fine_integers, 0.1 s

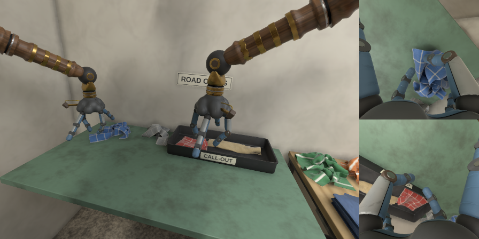R 579 -161 169, 0 0 -100, 17 99 0, 36, tips 0 -28 179, 146 0 158, 0 27 179, -146 0 157. L 678 443 64, 0 0 -100, 9 100 0, 36, tips 0 28 179, 146 0 158, 0 -28 179, -146 0 157. Base. Camera -42 -196 485, 90 22 -36, 26 -96 6
57934,-16090,16940,-2691,-31252,-39,3563,0,-2776,17866,14609,-3,15755,-8,2747,17879,-14647,2,15716,67834,44288,6434,-1485,-31355,15,3583,0,2782,17857,14597,-6,15765,17,-2761,17875,-14602,5,15735,0,0,0

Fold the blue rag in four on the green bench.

57963,-16098,16920,-2692,-31249,-39,3611,0,-2817,17867,14567,-4,15789,-8,2685,17877,-14641,2,15722,67987,44385,5908,-1475,-31361,10,3199,0,2582,17807,14597,-6,15780,17,-2461,17775,-14590,6,15773,4,12,4
